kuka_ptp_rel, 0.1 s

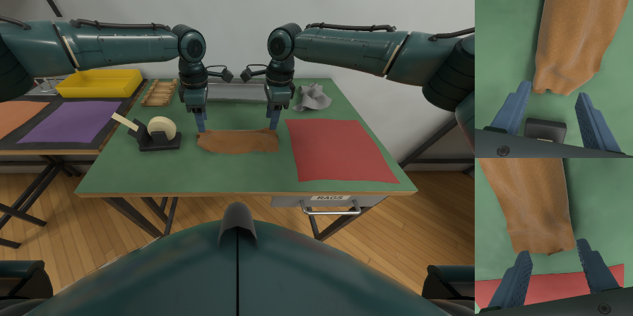R joints 100 22 -101 75 101 -86 -42, 541 -106 897, -1 -1 -100, 100 5 -1, 50. L joints 104 23 -107 79 105 -81 -34, 529 107 897, 0 0 -100, -100 -4 0, 50. Torso joints 305. Base. Head 0 50. Camera 107 0 1228, 64 0 -77, 0 -100 0

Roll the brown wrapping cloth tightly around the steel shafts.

R: PTP_REL {A1 0.31, A2 1.56, A3 0.12, A4 3.77, A5 -0.47, A6 0.37, A7 2.20}
L: PTP_REL {A1 0.49, A2 1.16, A3 0.08, A4 3.26, A5 -0.49, A6 0.35, A7 2.09}
